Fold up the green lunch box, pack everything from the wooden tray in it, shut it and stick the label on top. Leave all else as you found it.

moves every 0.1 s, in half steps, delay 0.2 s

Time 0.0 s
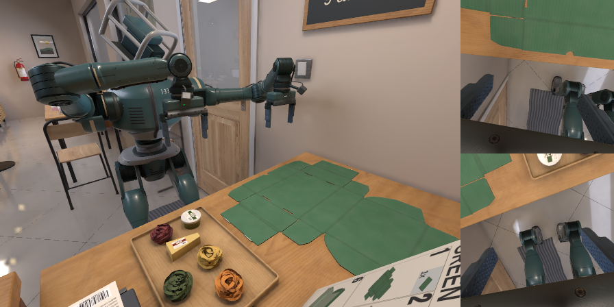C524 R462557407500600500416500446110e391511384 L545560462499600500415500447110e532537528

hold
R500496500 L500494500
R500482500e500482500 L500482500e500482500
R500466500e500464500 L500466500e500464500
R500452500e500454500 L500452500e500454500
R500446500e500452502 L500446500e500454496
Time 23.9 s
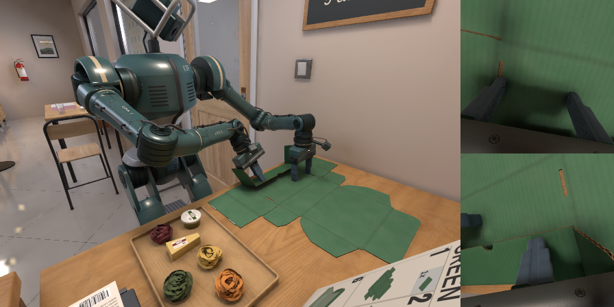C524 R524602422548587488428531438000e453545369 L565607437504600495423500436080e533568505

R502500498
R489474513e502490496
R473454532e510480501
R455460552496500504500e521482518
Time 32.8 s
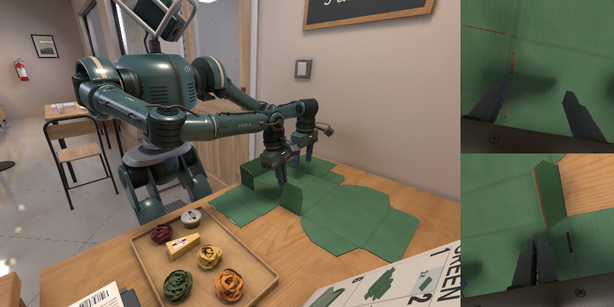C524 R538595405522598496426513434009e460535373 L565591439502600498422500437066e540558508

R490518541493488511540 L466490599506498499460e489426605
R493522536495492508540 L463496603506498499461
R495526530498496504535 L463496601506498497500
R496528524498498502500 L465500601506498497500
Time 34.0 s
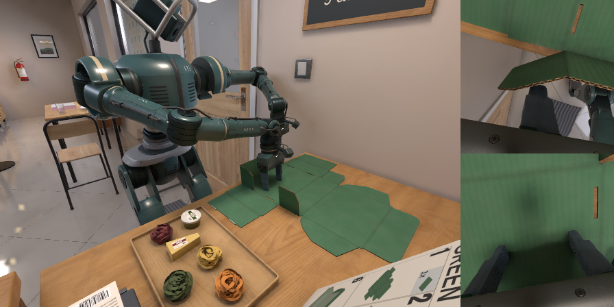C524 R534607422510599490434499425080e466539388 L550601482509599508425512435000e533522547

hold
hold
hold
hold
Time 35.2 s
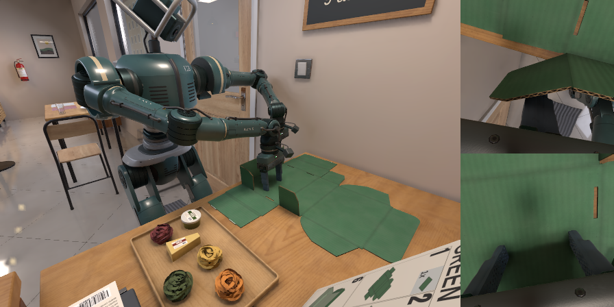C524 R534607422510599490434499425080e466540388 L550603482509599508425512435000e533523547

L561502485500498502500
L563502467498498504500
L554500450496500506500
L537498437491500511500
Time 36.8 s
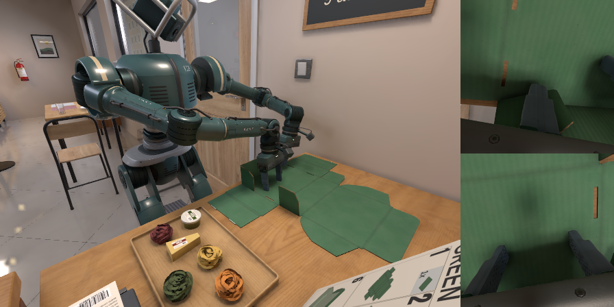C524 R534607422510599490434499425080e466540388 L551603455484598486426479436000e537544533

L566498556518500481500
L537494581520500478500
L498492596520500478500
L459490585516500481500
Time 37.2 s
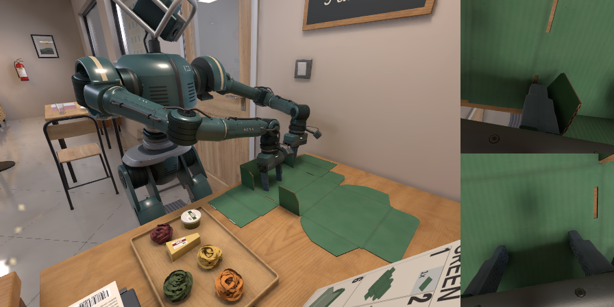C524 R534607422510599490434499425080e466539388 L563602463495600496425494434000e537540536

L433490561513500485500
L424494518
L431500480502500498500
L463502463
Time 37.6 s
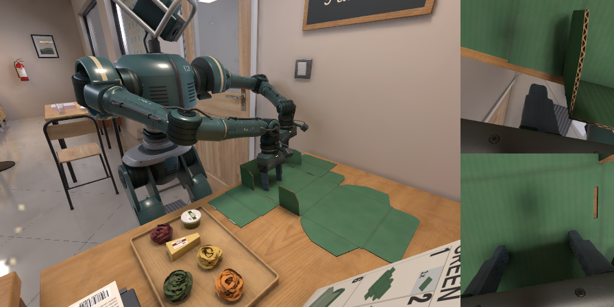C524 R534607422510599490434499425080e466540388 L555600478508599507425510435000e534527545

L499502460
L517502463
L519502469
L514502481
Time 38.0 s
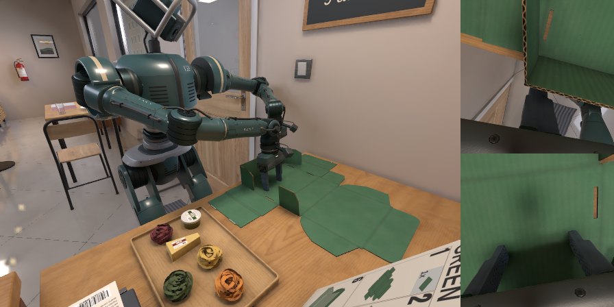C524 R534607422510599490434499425080e466540388 L547599473509599508425512435000e535533542

L504502494
L495502518
L493502538
L520502552
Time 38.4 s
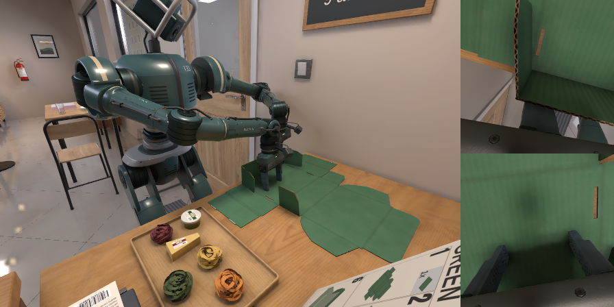C524 R534607422510599490434499425080e466539388 L549599469509599508425512435000e535537540

L554504555
L584504531
L597506498500500502500
L595508464500500504500
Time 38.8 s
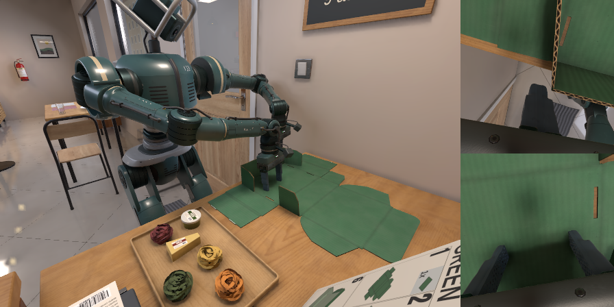C524 R534607422510599490434499425080e466540388 L553599478509599508425512435000e534526545

L589510443498500504500
L586510431
L586510429498500502500
L586510429498502502500
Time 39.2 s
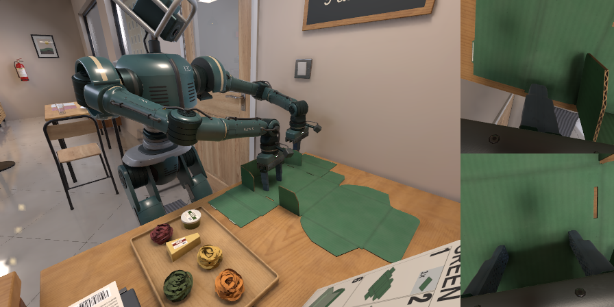C524 R534607422510599490434499425080e466540388 L572601473506600506425509435000e537539537

L586510431498502502500
L584510431498500502500
L582508433498500502500
L567506445
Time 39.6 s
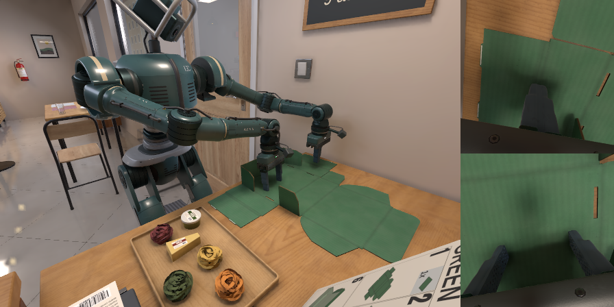C524 R534607422510599490434499425080e466540388 L590603460504600504424506435000e543549516

L547504462500500500500
L526504478
hold
hold
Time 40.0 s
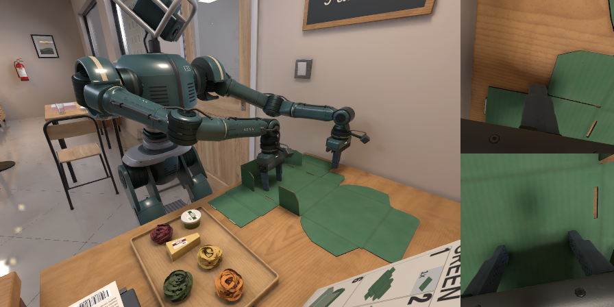C524 R534607422510599490434499425080e466539388 L605604448502600502425503434000e546547493

hold
hold
hold
hold
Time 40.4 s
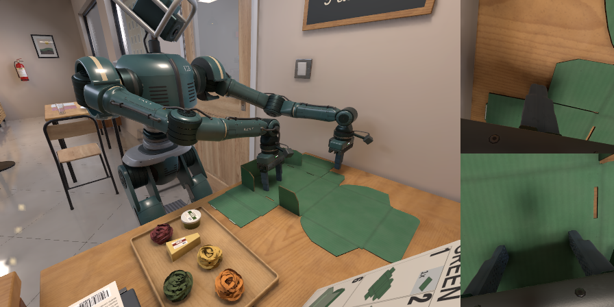C524 R534607422510599490434499425080e466540388 L605604448502600502425503434000e546547493

L500506498
hold
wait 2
L502512498
L502520498
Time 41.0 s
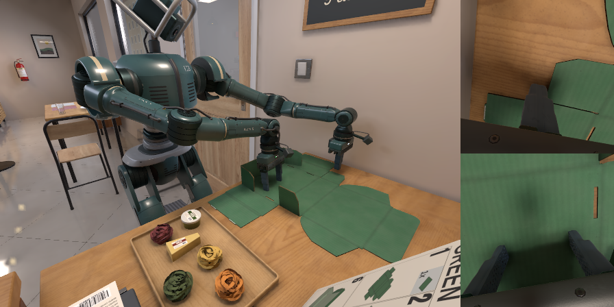C524 R534607422510599490434499425080e466540388 L605605447502600502425503434000e546548493

L498522496
L497518494
L493512489
L491506489
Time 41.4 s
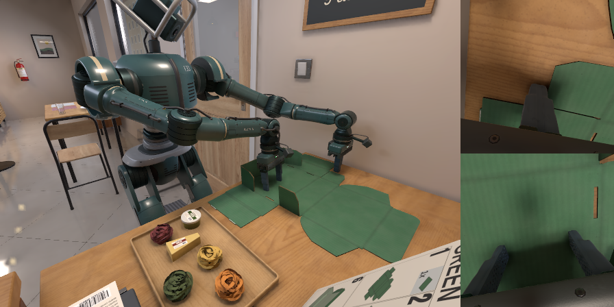C524 R534607422510599490434499425080e466540388 L604608447502600502425503434000e546549493

L491504489
L491500489
L491492489
L491484489
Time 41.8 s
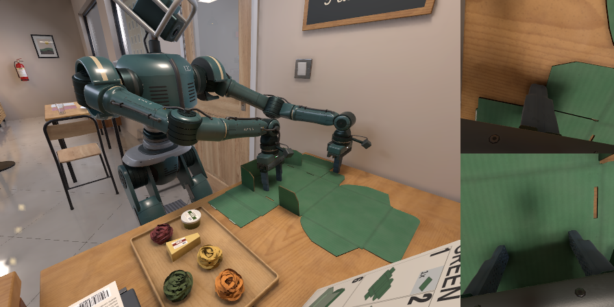C524 R534607422510599490434499425080e466539388 L604608446504600503425505434000e546549493

L489476487
L485470485
L480462480
L476458476
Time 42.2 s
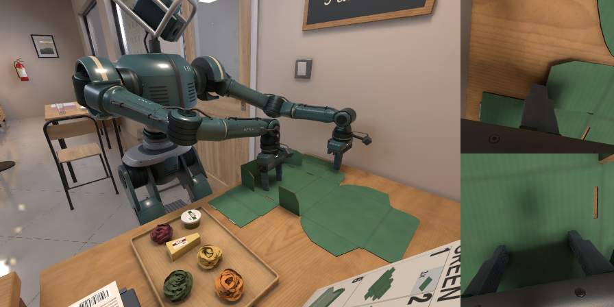C524 R534607422510599490434499425080e466540388 L603603446504600503425505434000e546548493

L466458469496502502500e505490510
L457464460492502499500
L452472456490502499500
L450484452490502497500
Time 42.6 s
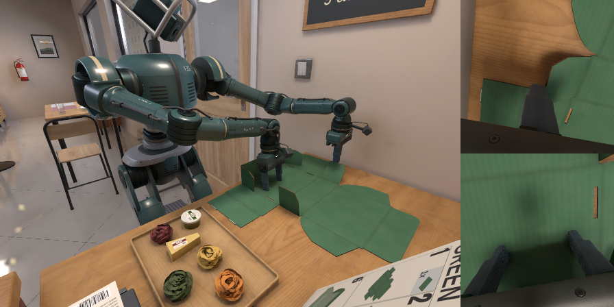C524 R534607422510599490434499425080e466540388 L599593442505600502425506434000e547546495

L452492456490500495500
L452498456486500495500
L452512456480500504500
L453526458473500514500
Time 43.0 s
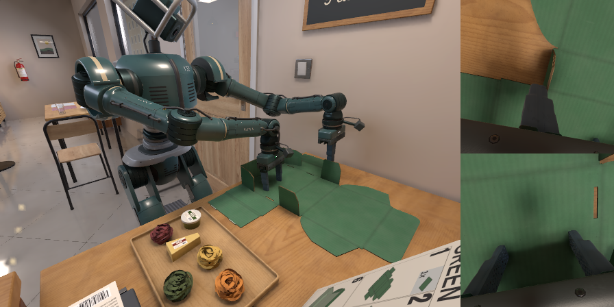C524 R534607422510599490434499425080e466540388 L588589433509599495425504434000e546548497

L461544465472500520500
L470554471476500522500
L482556480487500515500
L491546489
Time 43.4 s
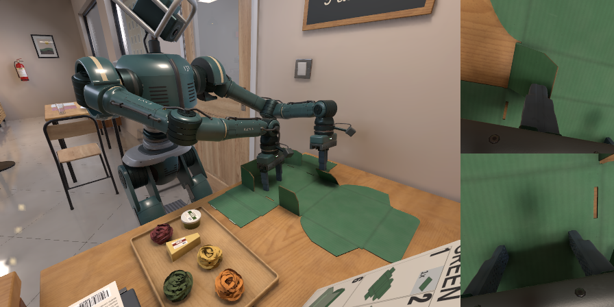C524 R534607422510599490434499425080e466540388 L579595425500597477425485435000e543554500

L500512498
L510476505502500498540
L526446502513500493500
L542434498525502488500
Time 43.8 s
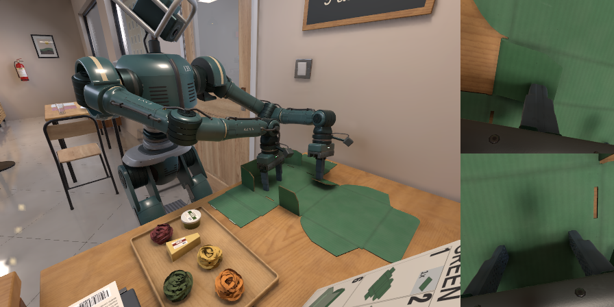C524 R534607422510599490434499425080e466540388 L577600423496596474426479436000e541558500

L557434493529502488500
L564444497527502490500
L560468505516500495500
L547488512
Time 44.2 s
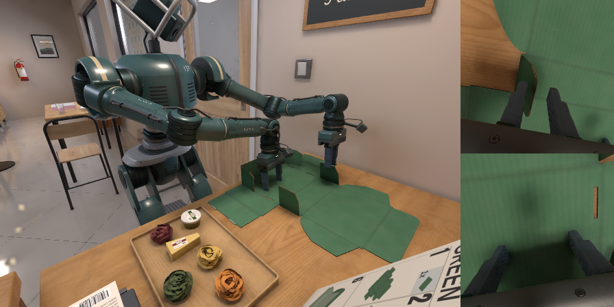C524 R534607422510599490434499425080e466540388 L586587422503599490424495435032e545549491

L527500510
hold
hold
hold
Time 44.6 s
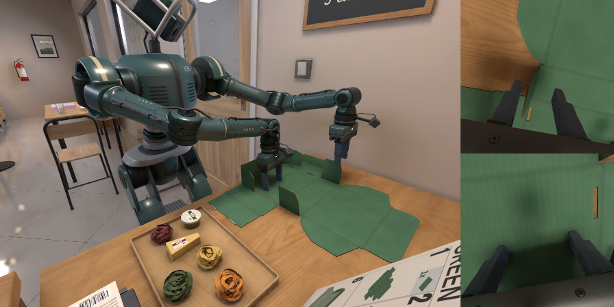C524 R534607422510599490434499425080e466540388 L594584424504600494424499434040e547543485

L510518505
L513534507502500500480
L508548503
L497554494
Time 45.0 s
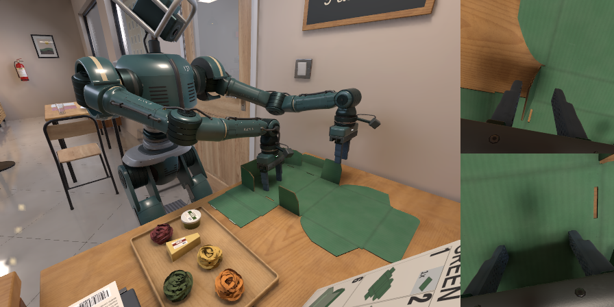C524 R534607422510599490434499425080e466540388 L595587425504600495425500434038e547544485

L491550489
L489536489
L493520493
L498508496
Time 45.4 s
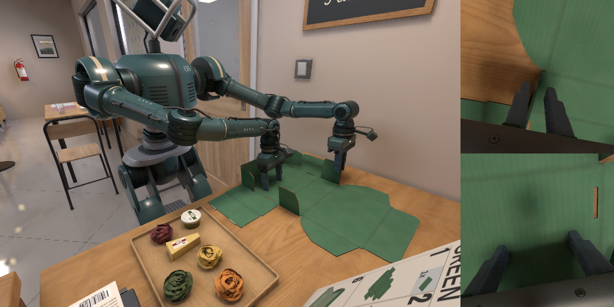C524 R534607422510599490434499425080e466540388 L594595424504600495425500434020e546547484

hold
L502504498500500500480
hold
hold
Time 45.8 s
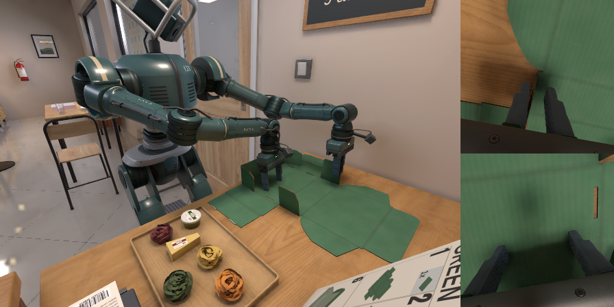C524 R534607422510599490434499425080e466540388 L593597423504600495425500434020e545548484

hold
hold
hold
L491494507498500500500
L484484519494500498500
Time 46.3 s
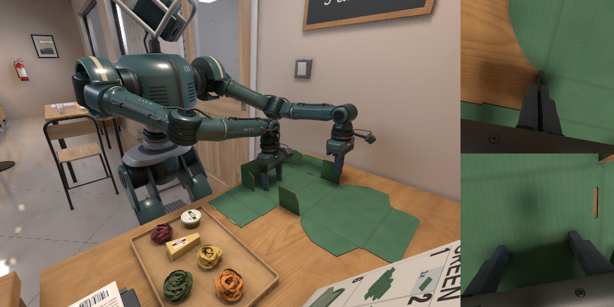C524 R534607422510599490434499425080e466540388 L593597423505600495425501434002e545548484

L474478528494500499500
L467476533498502504500e501498556
L463482533498502504500
L459488535498504504500
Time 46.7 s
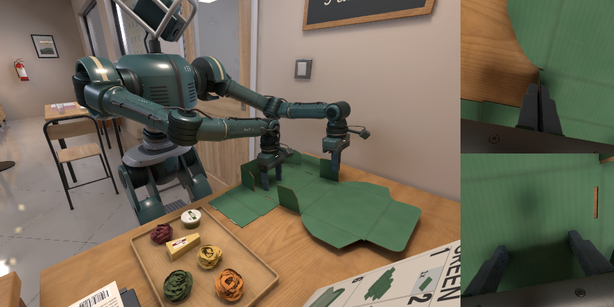C524 R534607422510599490435499424080e466540388 L591594427510599491425502434003e545550493

L457492535498504506500
L457498536498506506500
L457508536498506506500
L457518538500506504500
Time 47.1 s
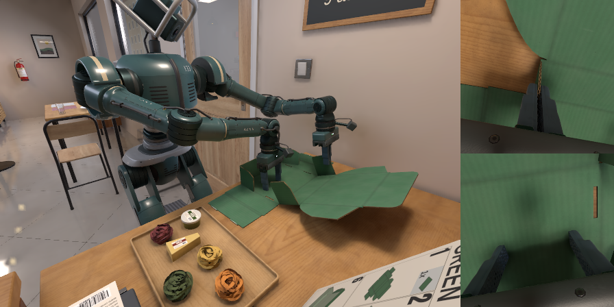C524 R533607423510599491435499424080e466540388 L586591434514598487426502432003e544550505

L455528538501506506500
L457536538501506506500
L459546535501506506500
L461552533504506504500
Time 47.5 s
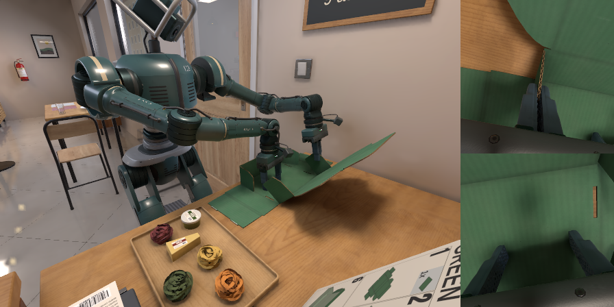C524 R533607423510599491435499424080e466540388 L580590440518597482426501432003e541550518

L465558529504508504500
L472558524
L481550512505506506500
hold
